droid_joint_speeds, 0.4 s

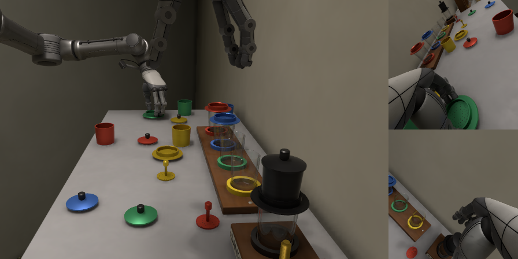R joints 82 55 -54 89 -106 76 -148, 684 -119 296, 0 0 -100, 94 34 0, 104, tips 9 -10 133, 25 112 135, 7 113 135, -11 113 131. L joints 0 69 5 97 97 -71 -48, 499 565 25, 0 -1 -100, -64 77 0, 53, tips 13 -14 134, 25 -83 135, 7 -83 135, -11 -43 66. Torso joints 678. Camera 704 -569 344, -4 95 -32, 100 5 2

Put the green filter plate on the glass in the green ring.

[0.00, 0.00, 0.00, 0.00, 0.00, 0.00, 0.00, 0.00, 0.000, 0.000, 0.000, 0.000, 0.000, 0.000, 0.000, 0.000, 0.000, 0.000, 0.000, 0.000, 0.15, 0.06, -0.05, 0.18, -0.03, -0.03, 0.29, 0.64, -0.003, 0.000, -0.002, 0.000, 0.000, 0.000, 0.000, 0.000, 0.000, 0.000, -0.005, -0.011, 0.000]
